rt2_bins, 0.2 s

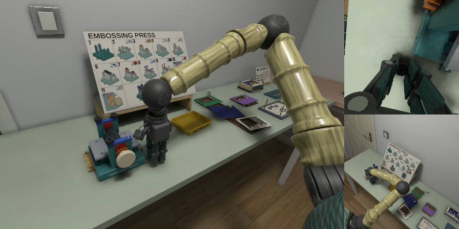R 575 -227 30, 0 0 -100, 78 -63 0, 21. Base. Camera 395 201 458, 25 -83 -49, -95 -32 5

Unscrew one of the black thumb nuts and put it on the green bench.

0 128 128 126 128 128 128 227 128 128 128
